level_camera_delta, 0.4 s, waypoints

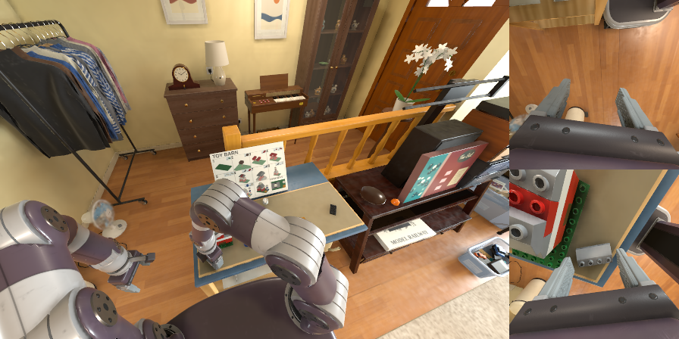R -174 763 262, 0 100 0, 79 0 -61, 71. L -424 721 184, 0 100 0, 3 0 -100, 76. Base. Camera 821, 0 69 73, 100 0 0

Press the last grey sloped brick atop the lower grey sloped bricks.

R499524499500501500500 L500500500 B500500500
